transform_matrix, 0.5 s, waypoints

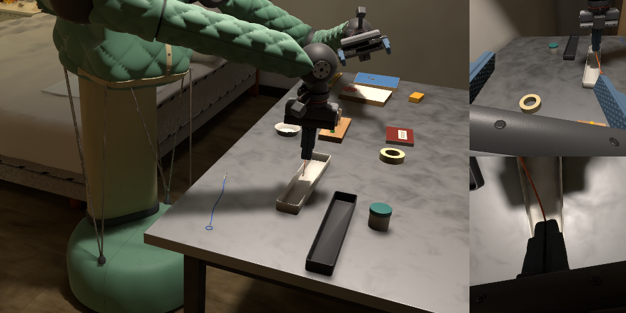R 847 64 81, 0 0 -100, -74 -68 0, 1. L 658 406 222, 79 -60 -7, -59 -73 -34, 110. Camera 1726 -720 618, -75 50 -43, 54 84 4
right matrix: 0.675 -0.737 0.002 0.847 -0.737 -0.675 -0.001 0.064 0.002 0.000 -1.000 0.081; gripper: 0.001
left matrix: -0.154 -0.587 0.795 0.658 -0.312 -0.734 -0.603 0.406 0.937 -0.341 -0.070 0.222; gripper: 0.110

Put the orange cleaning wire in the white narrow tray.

right matrix: 0.458 -0.889 -0.001 0.848 -0.889 -0.458 -0.004 0.066 0.003 0.003 -1.000 0.054
left matrix: -0.155 -0.586 0.795 0.657 -0.313 -0.734 -0.602 0.406 0.937 -0.342 -0.070 0.222
